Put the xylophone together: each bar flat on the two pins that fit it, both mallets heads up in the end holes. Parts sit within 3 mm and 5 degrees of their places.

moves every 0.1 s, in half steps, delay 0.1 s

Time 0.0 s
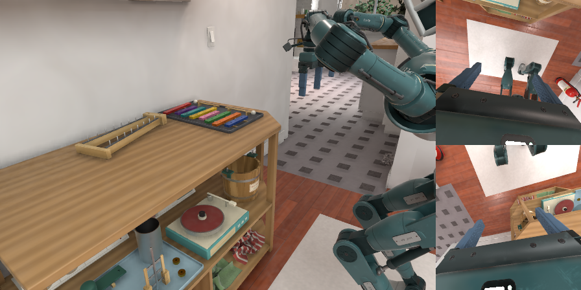C524 R620561557500600500438500422110e688516587 L573560486500600500563500578110e564518413

hold
B501500502
B503499507
B506498515
B509496523
B512495531
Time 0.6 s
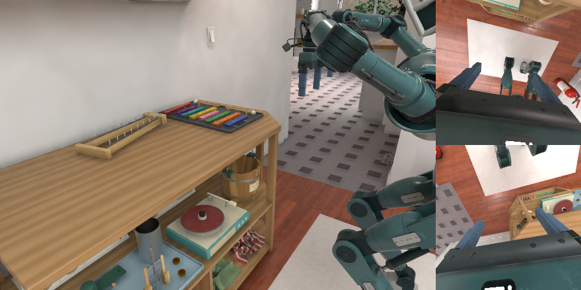C524 R618561557500600500439500421110e685516588 L572560485500600500561500579110e564518412

B514495538
B517494545
B520493552
B523492558
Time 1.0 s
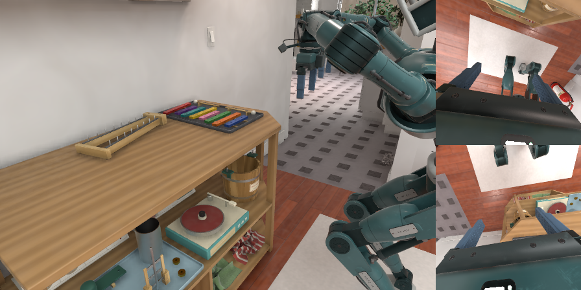C524 R606561555500600500448500415110e669516594 L567560479500600500552500585110e568518406

B524492563
B526492568
B528491573
B530490577
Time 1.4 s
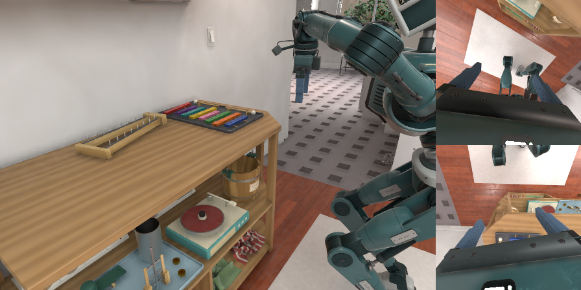C524 R585561550501600500464500407110e641516600 L561560468500600500536500593110e575518396

B531490580
B532490583
B533490585
B534490586
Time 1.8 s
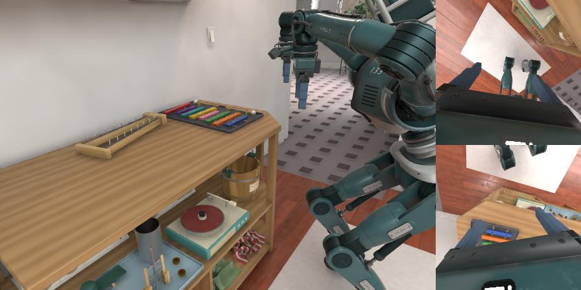C524 R561561538501600500487500401110e603516599 L556560453500600500514500599110e587518386

B534489587
B533489586
B533490585
B532490583
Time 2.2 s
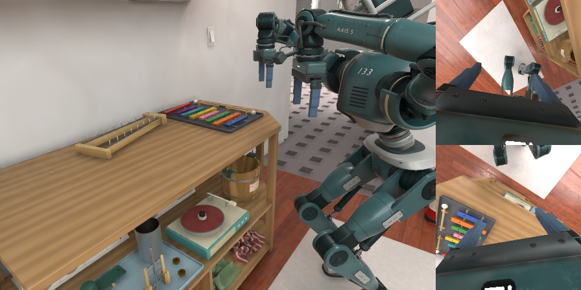C524 R538561519501600500512500401110e564516589 L555560436501600500488500599110e601518378

B532490582
B530490579
B529491575
B527491570
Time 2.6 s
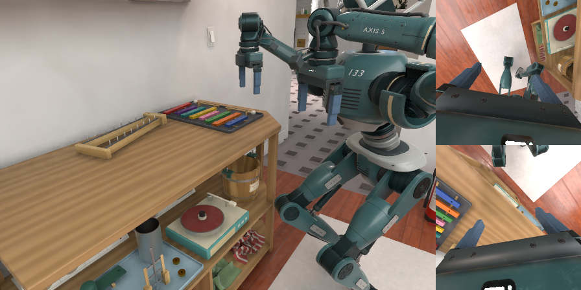C524 R522561496500600500536500407110e530516570 L558560420500600500465500594110e617518374

B525492565
B523492560
B521493554
B518494547
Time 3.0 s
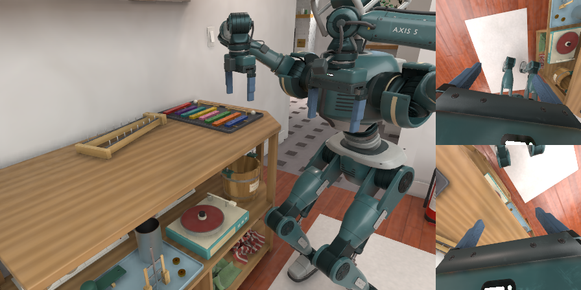C524 R513561475500600501553500415110e507516550 L564560407500600500447500585110e630518374

B516495541
B513495534
B510496526
B507497518
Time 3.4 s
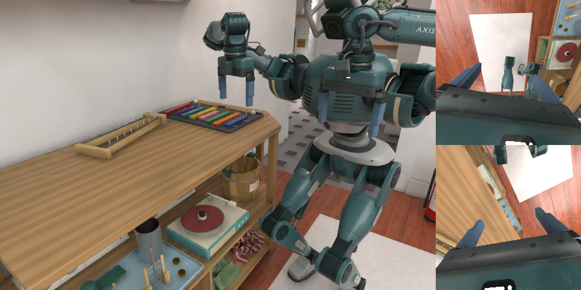C524 R509561461500600501563500423110e494516534 L568560400500600500437500578110e638518375

B504498510
hold
hold
hold
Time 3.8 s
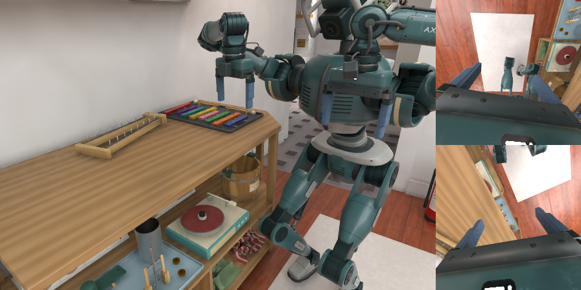C524 R509561457500600501566500425110e490516529 L569560398500600500434500575110e640518376

hold
hold
hold
R503500500499502496500
R507498499500504490500
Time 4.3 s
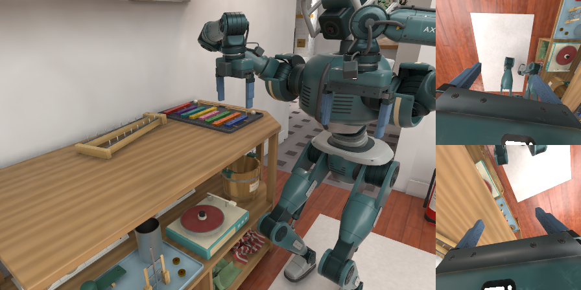C524 R509561457500600500566500425110e491516530 L569560398500600500434500576110e640518376

R512496498499504486500
R514494499499506483500e489520499
R517490499500508477500e486526498
R520488499499510470500e484530500
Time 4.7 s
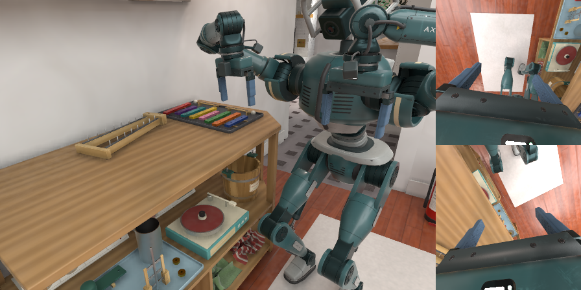C524 R511560457511599500562493422110e489519530 L570560398500600500434500576110e640518376

R523484500500510464500e485532504
R522478502499512460500e484538503
R520472502500514456500e484542505
R517464505500514452500e482546507
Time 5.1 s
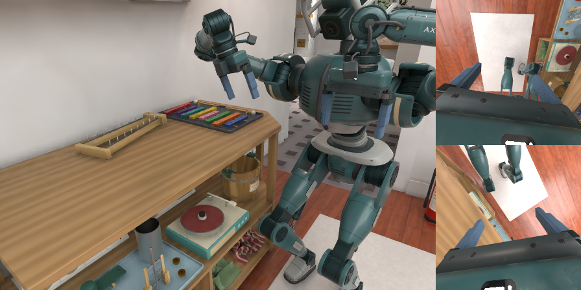C524 R516555457537593497551477417110e486525530 L570560398500600500434500576110e640518376

R512456508500512446500e483550508
R504448515499512442500e484554513
R492442519501514438500e486558514
R482434525500514436500e488560520
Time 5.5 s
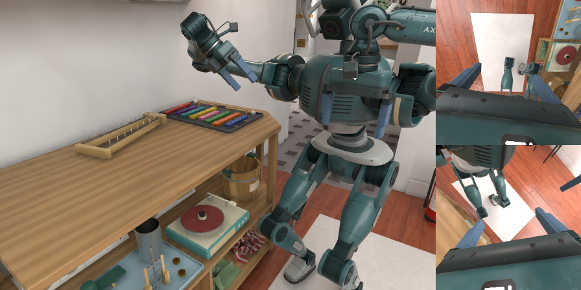C524 R518545459570571492530461413110e483536532 L569560398500600500434500576110e640518376

R468430534499512432500e490564523
R450426546498510430500e493562523
R433428557495508427500e497566528
R416430571492506427500e502562532
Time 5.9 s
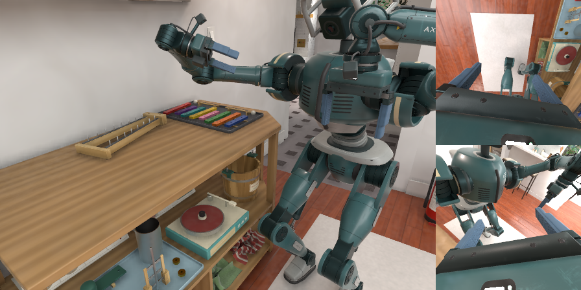C524 R509530467594529484500452412110e481549537 L569560398500600500434500576110e640518376

R401436588489504429500e506560536
R390444606485504430500e510560541
R381456624480504431500e515558547
R378470645477504434500e517554550
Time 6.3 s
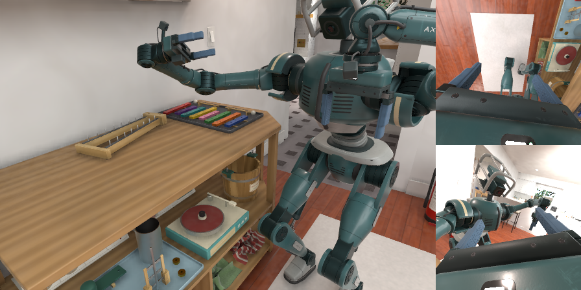C524 R488517486595477480471452417110e482561545 L569560398500600500434500576110e640518376

R381482665472504440500e523550551
R389496684469502445500e524540552
R405504700467500452500e525534550
R425504704470494463500e521526539
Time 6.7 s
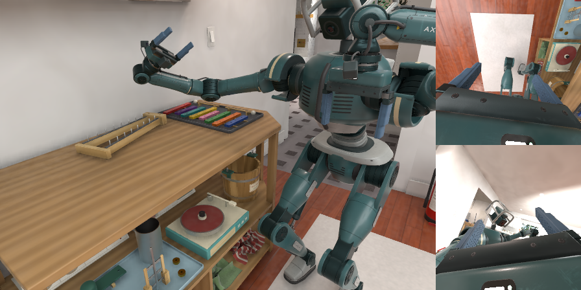C524 R463514522576436486449454427110e486571556 L569560398500600500434500576110e640518376

R452500693478482476500e513514523
R473502671486472488500e508510507
R487510649491464495500e500512497
R491522638492460499500e499512493
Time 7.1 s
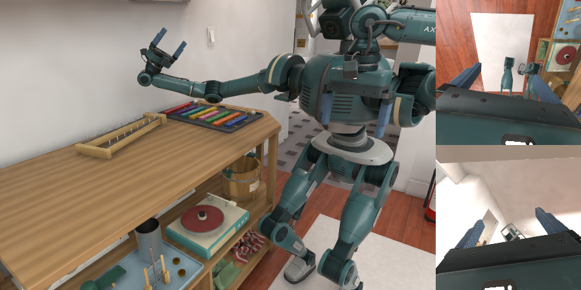C524 R453515561565424505450452427110e490575562 L569560398500600500434500576110e640518376

R497530636491460505500e497506493
R506532641487458513500e494500492
R520526649480456526500e492486493
R532520661471456541500e488466494
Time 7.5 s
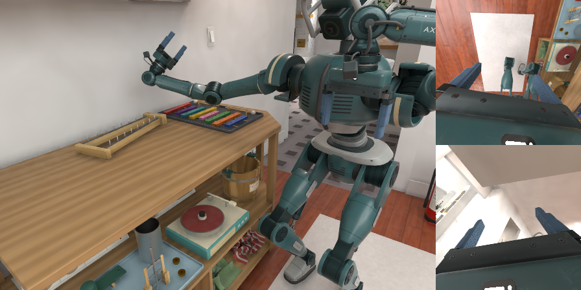C524 R453521591565430529476444421110e490576561 L569560398500600500434500576110e640518376

R542522669467456555500e489452499
R544534663465458564500e491450502
R537554645467462570500e494452505
R528572624471468575500e494452505
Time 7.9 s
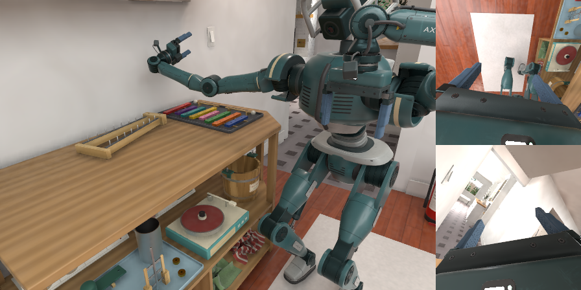C524 R461527625572469562524427436110e488568561 L569560398500600500434500576110e640518376

R514586604473476578500
R504596584473482581500
R490600564474488580500
R478598546476494578500
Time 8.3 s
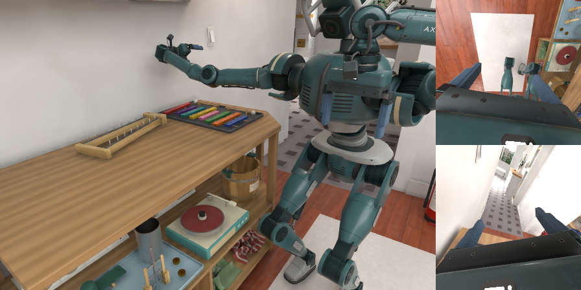C524 R464546646563522574571444457110e488558563 L570560398500600500434500576110e640518376

R470592529476498576500
R463586517477502570500
R458576505476508566500
R455566498476510563500
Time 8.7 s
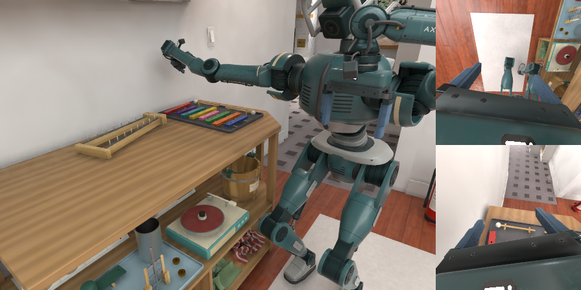C524 R457565651540563567591481463110e489552566 L569560398500600500434500576110e640518376

R454554491478512556500
R455544485479512550500
R457536485480512542500e508482507
R462528485482512538500e505482506
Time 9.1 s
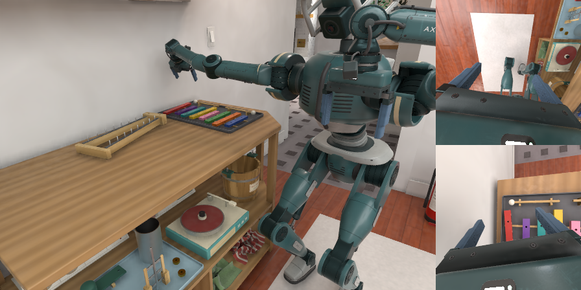C524 R448576649516584552589511456110e490549569 L569560398500600500434500576110e640518376

R467520485484510531500
R473514486486508524500
R478510489491506518500
R485508494494504512500
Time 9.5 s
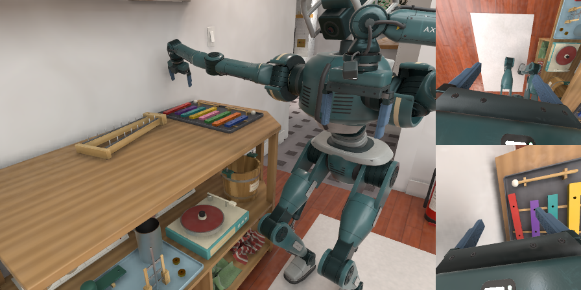C524 R442580646500591542582524448110e492546570 L569560398500600500434500576110e640518376

R492504496495502507500
hold
R501500502500500500500
hold
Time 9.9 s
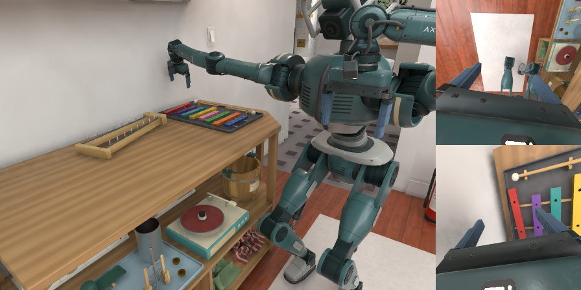C524 R440581646497592539580526446110e492545571 L569560398500600500434500576110e640518376

hold
B501500500
B507502500
B518504500
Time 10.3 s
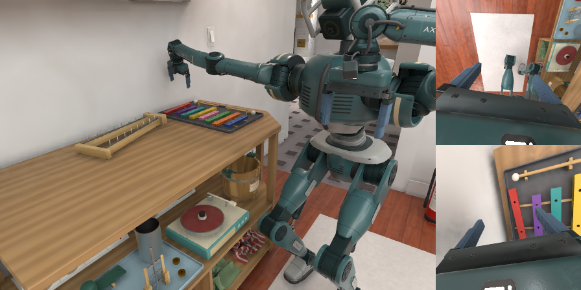C524 R440581646497592539580526446110e492545570 L569560398500600500434500576110e640518376

B531506500
B542509500
B551511500
B558512500
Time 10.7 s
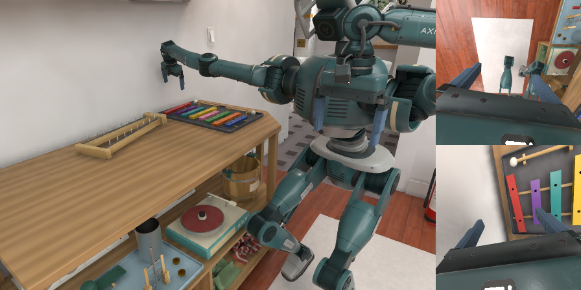C524 R432581635497592539580526446110e485545561 L561560387500600500434500576110e633518367

B563513500
B566514500
B566514500
B564513500
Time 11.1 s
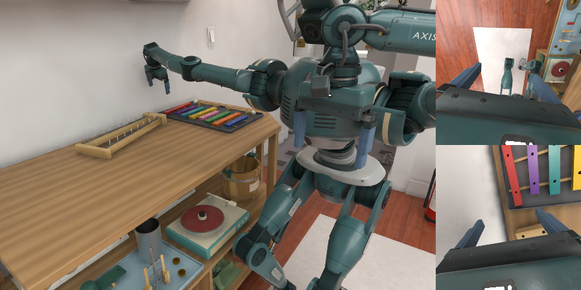C524 R415581613497592539580526446110e469545540 L544560365500600500434500576110e617518346

B560512500
B554511500
B545510500
B535508500
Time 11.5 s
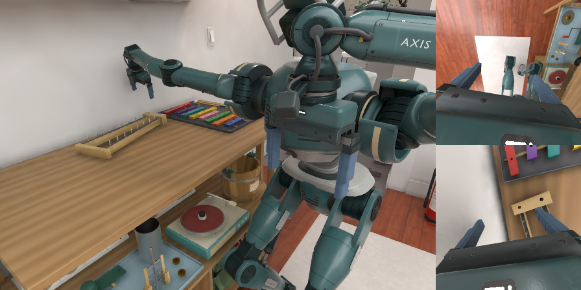C524 R400581593497592540580526446110e453545519 L529560345501600501434500576110e601518325

B525505500
B513502500
hold
hold
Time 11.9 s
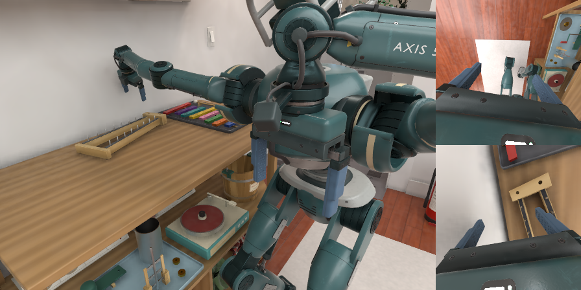C524 R394581585497592540580526446110e446545510 L523560337501600501434500576110e594518316

hold
hold
hold
hold
R524502498499500498496
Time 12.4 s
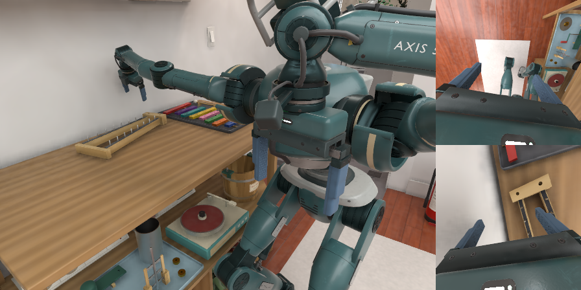C524 R394581586497592539580526446110e446545510 L524560338500600500434500576110e594518316

R552506497500500497487
R579512493499502496500
R598516491498502494490
R612518489498502491500
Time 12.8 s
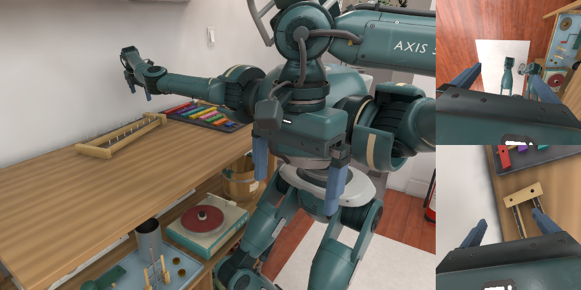C524 R404582585499592539580525446097e441549500 L524560338500600500434500576110e594518316

R616518488498502491491
R618518490498502491500
R618518490497502493492
R616518491498504491500
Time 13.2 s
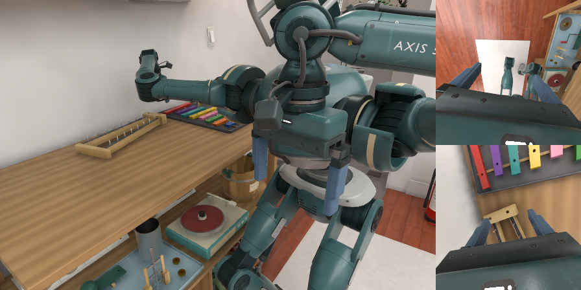C524 R428586583504592538581520444080e437552490 L524560338500600500434500576110e594518316

R615516490498504491492
R615516490498502491500
R615516490498502494491
R616518491498502494500e504508517
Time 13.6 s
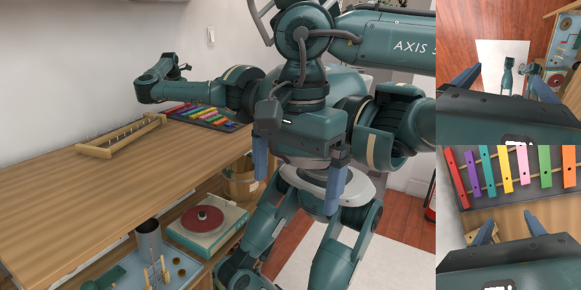C524 R452589581510592537580515443065e436553488 L524560338500600500434500576110e594518316

R616516491499502493492
R615516492498502491500
R613516491498502491492
R616516491499504493500
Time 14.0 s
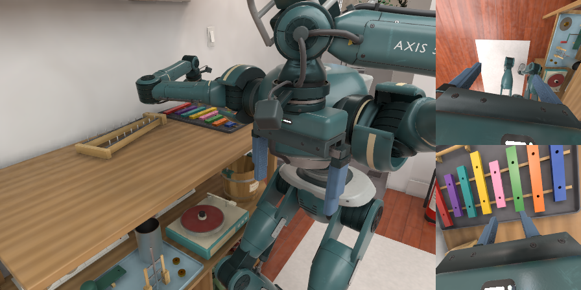C524 R476593579515592536580510441048e437554492 L524560338500600500434500576110e594518316

R615518490499504493491
R615518490498502494500
R613516491498502494492
R615516492499502493500
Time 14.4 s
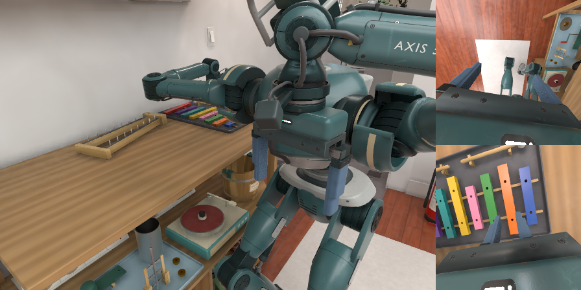C524 R501597577520592535580506440031e441554502 L524560338500600500434500576110e594518316

R609518492499502493496
R591530491498502494500
R566540493499502496500
R534542498
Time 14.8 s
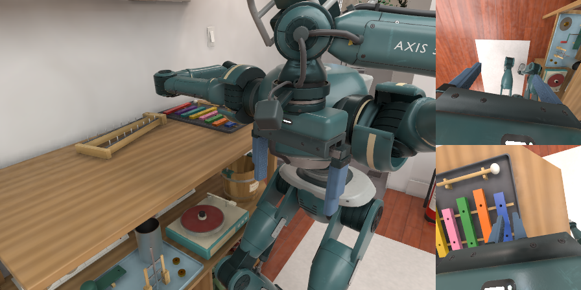C524 R523601575525591533579501438019e448554515 L524560338500600500434500576110e594518316

R512538498
R500526500
hold
R498502501
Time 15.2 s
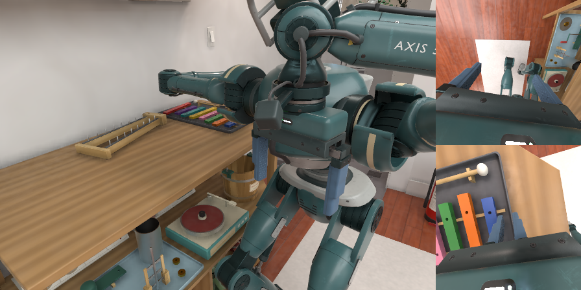C524 R528609575526591533578500438019e450553517 L524560338500600500434500576110e594518316

hold
hold
R500500500
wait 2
R505516496
R509530492500500497500
